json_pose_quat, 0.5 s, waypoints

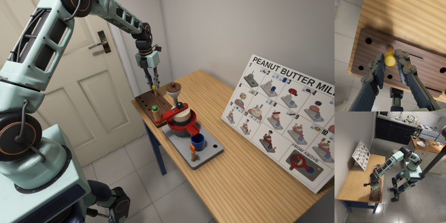R 556 284 97, 0 0 -100, 47 -88 0, 22. Base. Camera 190 -466 640, 36 65 -67, 79 -59 -16
{"arm": {"position": [0.556, 0.284, 0.097], "rotation": [0.000, 0.970, 0.243, -0.001], "gripper": 0.022}, "base": [0.000, 0.000, 0.000]}

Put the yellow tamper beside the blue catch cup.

{"arm": {"position": [0.556, 0.269, 0.150], "rotation": [0.000, 0.972, 0.235, 0.000], "gripper": 0.018}}
